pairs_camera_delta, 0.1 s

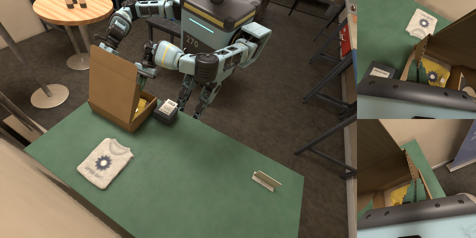R -444 -297 950, -51 85 15, -76 -53 38, 3. L -204 -161 889, -34 89 30, -92 -38 6, 3. Base. Camera 900, 10 -58 -81

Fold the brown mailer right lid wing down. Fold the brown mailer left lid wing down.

R: position x=+2 y=-2 z=+12 rotation rx=-2.1 ry=-0.8 rz=+0.8 grip=+1 | L: position x=+4 y=-1 z=+9 rotation rx=-2.2 ry=-1.2 rz=-0.1 grip=+1 | base forward=+0 left=+0 turn_left=+0.0
